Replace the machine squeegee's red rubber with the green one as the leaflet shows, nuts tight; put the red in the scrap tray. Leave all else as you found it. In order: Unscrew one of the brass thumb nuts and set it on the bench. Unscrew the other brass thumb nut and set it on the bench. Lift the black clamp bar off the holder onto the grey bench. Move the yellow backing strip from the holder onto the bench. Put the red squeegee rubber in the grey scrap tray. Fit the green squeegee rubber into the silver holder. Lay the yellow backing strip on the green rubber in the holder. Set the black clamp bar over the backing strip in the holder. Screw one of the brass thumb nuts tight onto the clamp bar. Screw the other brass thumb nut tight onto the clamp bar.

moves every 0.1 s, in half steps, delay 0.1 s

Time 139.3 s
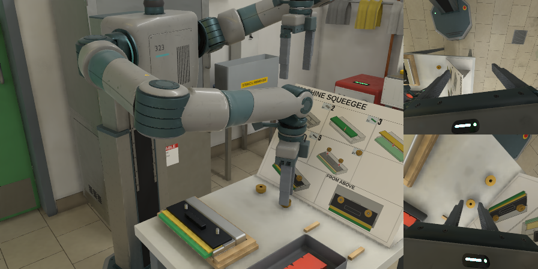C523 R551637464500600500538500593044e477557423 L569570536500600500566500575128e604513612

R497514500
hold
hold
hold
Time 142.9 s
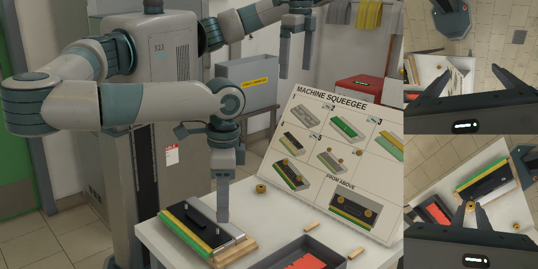C523 R508620424500600500505500600028e424548409 L569570536500600500566500575128e604513612

R501496504
hold
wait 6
R491506502
R483516502
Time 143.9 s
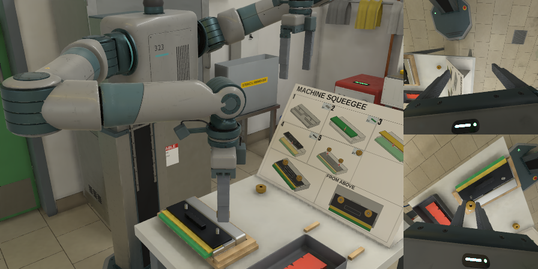C523 R508620424500600500505500600028e424548409 L569570536500600500566500575128e604513612

R480528502
R482532501
R487530501
R493524501
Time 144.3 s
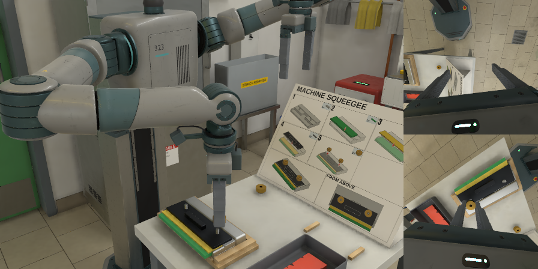C523 R505625424500600500505500600028e422550409 L569570536500600500566500575128e604513612

R497518503
R500514503
R500508503
hold
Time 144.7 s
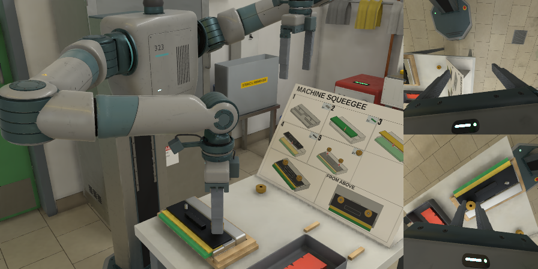C523 R505628424500600500505500600028e422552409 L569570536500600500566500575128e604513612

hold
R499500501500544500500
R499500501500590500500
R499500501500626500500
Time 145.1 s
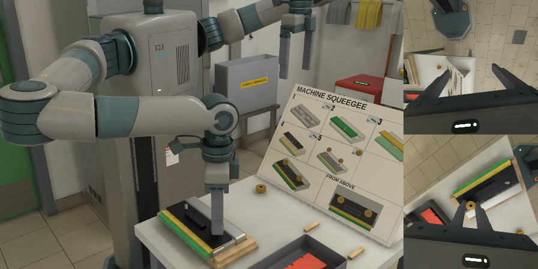C523 R505628424500600500524500597027e422552409 L569570536500600500566500575128e604513612

R499500501500638500500e506504500
R499500501500642500500
R499502501500642500500
R500502503500642500500
